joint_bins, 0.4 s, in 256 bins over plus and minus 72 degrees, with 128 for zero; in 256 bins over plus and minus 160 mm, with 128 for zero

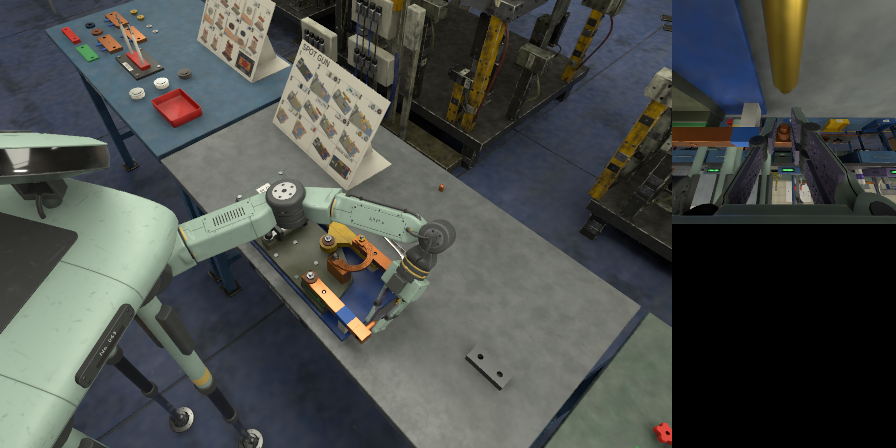R joints 42 95 83 59 -131 -110 101, 296 -535 73, -54 36 -76, -55 -84 0, 18. Torso joints 614. Base. Camera -164 -567 1005, 60 17 -79, 28 -96 0

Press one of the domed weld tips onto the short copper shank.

129 132 126 127 129 126 125 61 128 128 128 128
